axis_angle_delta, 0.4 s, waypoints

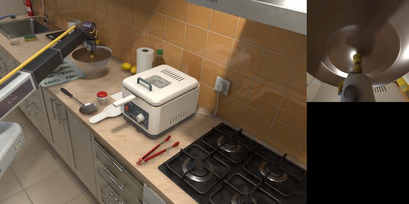R 320 838 164, 0 0 -100, 71 70 0, 0. Camera 729 -699 875, 0 83 -56, 100 3 5

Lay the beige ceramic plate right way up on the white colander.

position: -14.9 3.2 -0.4; rotation: 0.03 0.04 1.00 9.7
